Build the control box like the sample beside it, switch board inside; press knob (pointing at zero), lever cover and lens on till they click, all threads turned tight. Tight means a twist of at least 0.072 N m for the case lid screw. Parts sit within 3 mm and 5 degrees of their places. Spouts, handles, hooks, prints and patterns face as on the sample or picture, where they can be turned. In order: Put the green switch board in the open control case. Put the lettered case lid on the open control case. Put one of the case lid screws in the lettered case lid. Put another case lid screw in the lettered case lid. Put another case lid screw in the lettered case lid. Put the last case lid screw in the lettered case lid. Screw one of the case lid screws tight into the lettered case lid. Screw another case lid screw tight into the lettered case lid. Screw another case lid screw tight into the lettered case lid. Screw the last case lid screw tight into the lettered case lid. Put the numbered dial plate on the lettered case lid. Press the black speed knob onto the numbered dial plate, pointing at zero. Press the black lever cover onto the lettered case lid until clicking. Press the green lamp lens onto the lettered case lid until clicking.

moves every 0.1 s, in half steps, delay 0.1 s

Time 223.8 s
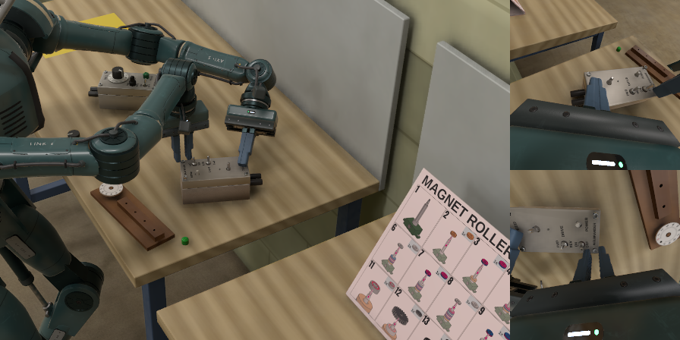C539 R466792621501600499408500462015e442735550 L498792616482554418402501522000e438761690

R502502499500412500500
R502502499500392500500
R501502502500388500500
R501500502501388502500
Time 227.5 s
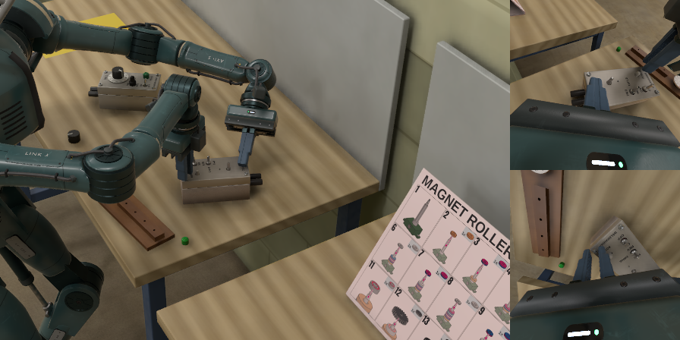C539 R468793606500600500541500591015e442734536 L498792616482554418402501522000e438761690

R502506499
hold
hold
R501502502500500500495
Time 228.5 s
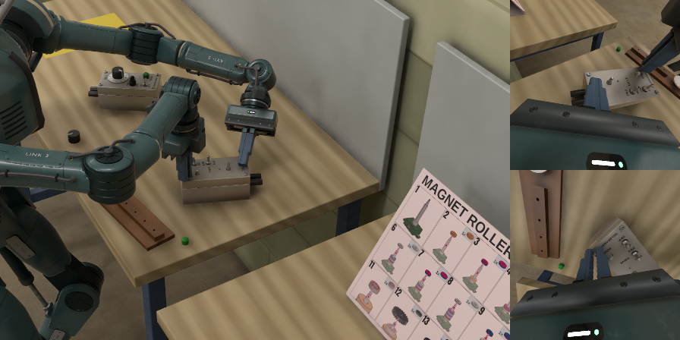C539 R468794606500600500541500591008e442735536 L498792616482554418402501522000e438761690

R503502501498588501500
R503502501498606501500
R502502499500606500500
R502502499500606500500
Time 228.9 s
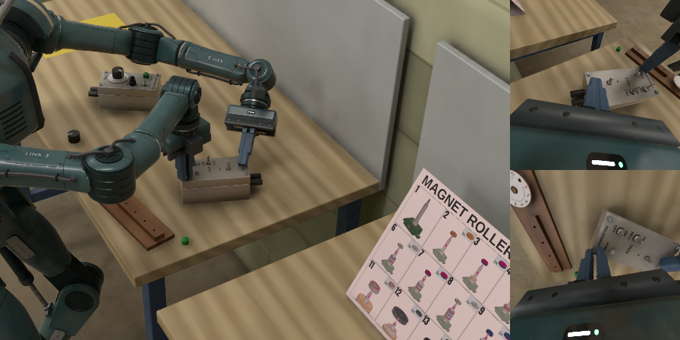C539 R468794606500600499586501551008e442735536 L498792616482554418402501522000e438761690

R502502499500606500500
R502502499500608500500
R500502500498608501500
R500502500498606501500
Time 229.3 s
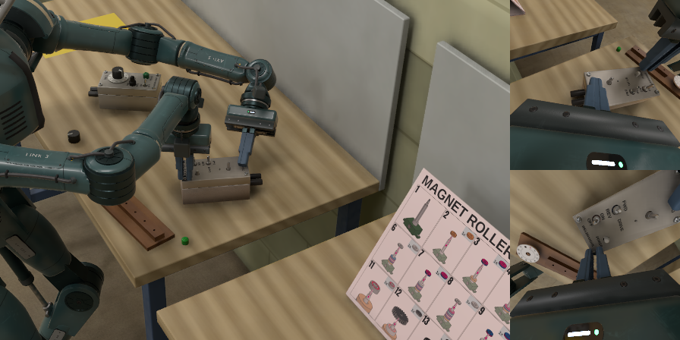C539 R468794606500600500599500484008e441736536 L498792616482554418402501522000e438761690

R500502500498606501500
R500502500500606500500
R500502500498606501500
R501502502498606501500
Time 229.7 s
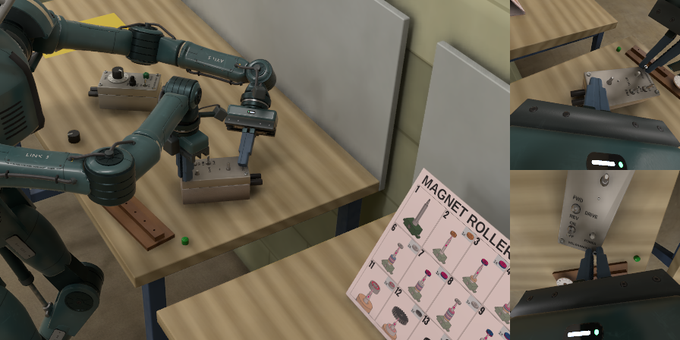C539 R468794606500600500558500419008e441736536 L498792616482554418402501522000e438761690

R501502502498608501500
R501502502500606500500
R500502500500606500500
R500502500498606501500
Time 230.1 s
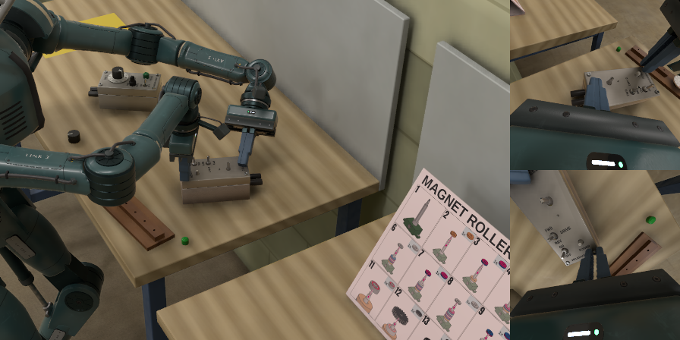C539 R468794606500600500473500404008e441736535 L498792616482554418402501522000e438761690

R500502500498606501500
R501502502498606501500
R503502501500608500500
R503502501500608500500
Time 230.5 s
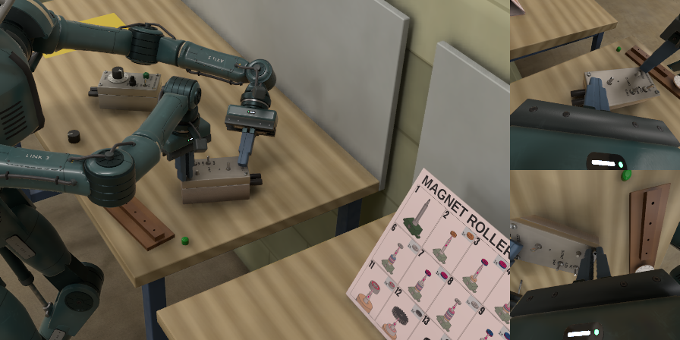C539 R468794606500600500418500443008e441737536 L498792616482554418402501522000e438761690

R502502499498600501506
R503502501498562501500
hold
R502502499500504500500
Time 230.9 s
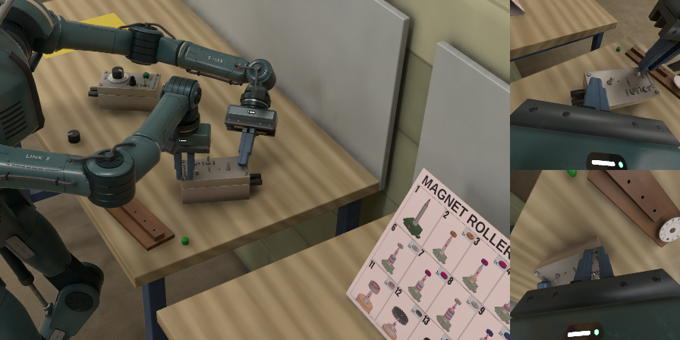C539 R468794606499600500400500505014e441737536 L498792616482554418402501522000e438761690

hold
hold
hold
R503500501500452500500
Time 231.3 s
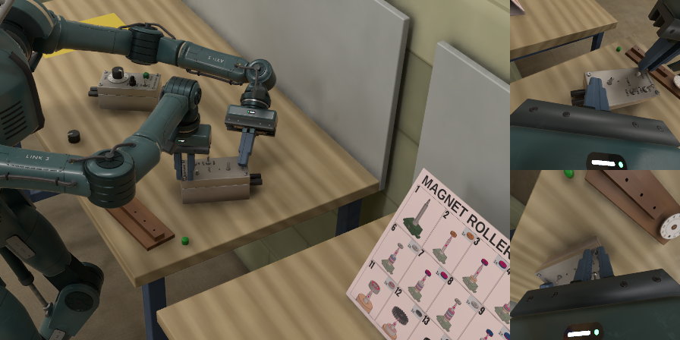C539 R468794606500600500400500507014e441737536 L498792616482554418402501522000e438761690

R503500501500406500500
R501502502500390500500
R500502500501390502500
R502500499501388502500
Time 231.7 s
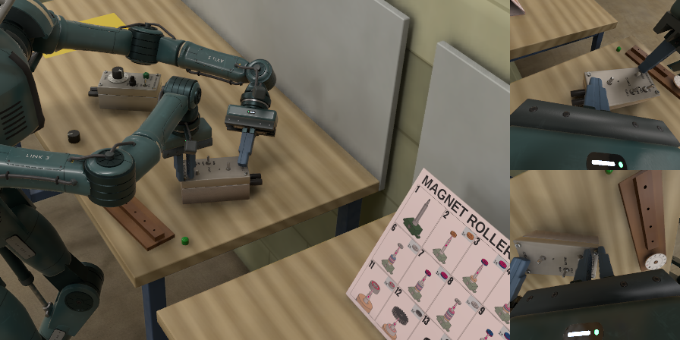C539 R468794606500600499416500446014e441737536 L498792616482554418402501522000e438761690

R502500499502388499500
R503502501502388499500
R503502501501388502500
R501500502501386502500
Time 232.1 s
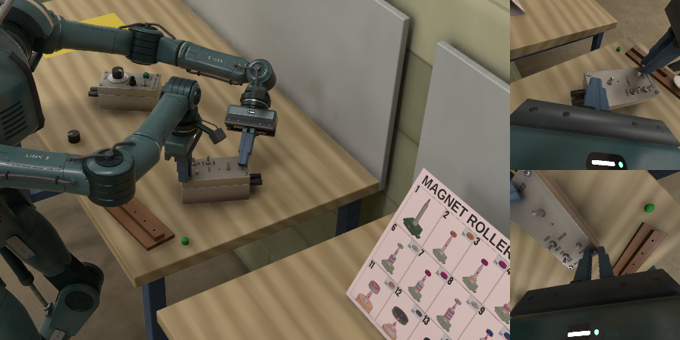C539 R468794606500600500483500401014e441736536 L498792616482554418402501522000e438761690

R500500500500388500500
R502502499502388499500
R502502499501388502500
R502502499501388502500
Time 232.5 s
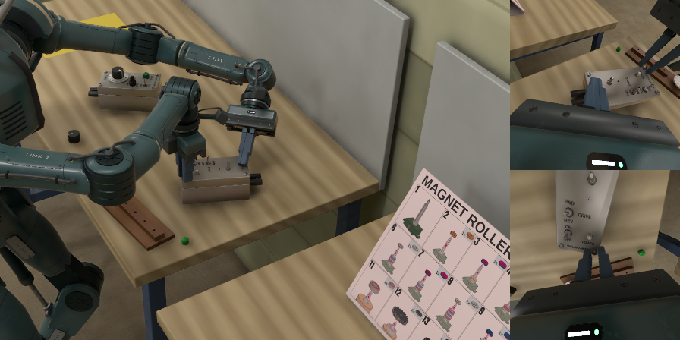C539 R468794606500600500562500421014e441736536 L498792616482554418402501522000e438761690

R501500502500388500500
R503500501502388499500
R503502501500388500500
R502502499501388502500
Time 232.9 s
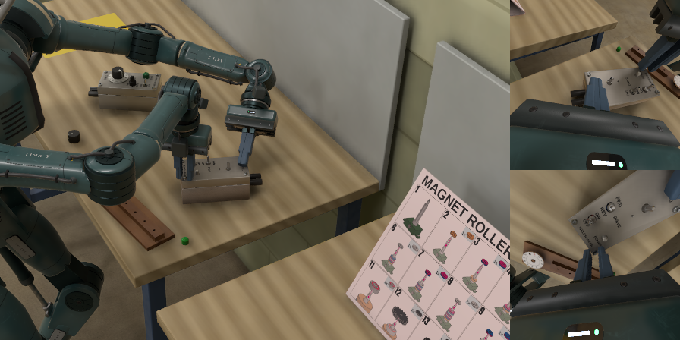C539 R468794606500600500600500493014e442736536 L498792616482554418402501522000e438761690

R500502500501388502500
R502500499501388502500
R502502499500388500500
R503502501502388499500
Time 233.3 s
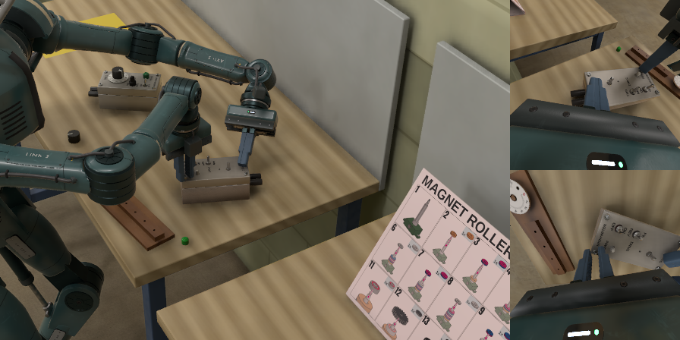C539 R468794606500600500572501569014e442735536 L498792616482554418402501522000e438761690

R501502502501388502500
R500500500501386502500
R502500499500386500500
R502502499500388500500
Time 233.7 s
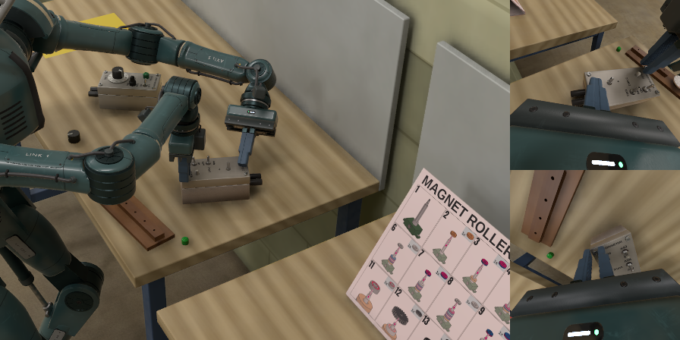C539 R468794606500600500487500599014e441735536 L498792616482554418402501522000e438761690

R501502502500388500500
R501502502501388502500
R503500501501396502500
R502500499500436500500
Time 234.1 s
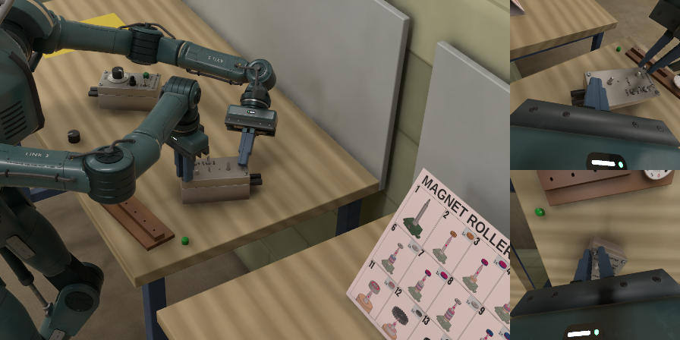C539 R468794606500600500425500566014e442735536 L498792616482554418402501522000e438761690

R502500499500476500500
hold
R503502501500500500496
hold
